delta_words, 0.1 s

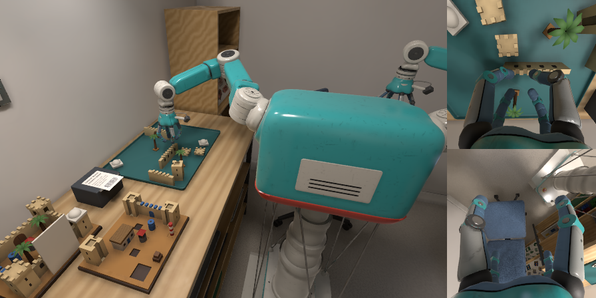R 653 371 863, 0 100 0, -96 0 27, 126, tips 0 -73 123, 72 0 123, 0 72 123, -72 0 123. L -225 535 908, 0 100 0, 46 0 -89, 38, tips 0 25 123, 25 0 123, 0 -26 123, -25 0 123. Base. Camera 632, 1 54 84, 100 -1 0

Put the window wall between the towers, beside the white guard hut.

R right 0 L down 21 away 1 tipaway 0 close 1t500500500i500500500m500500500r500500500 B500500500
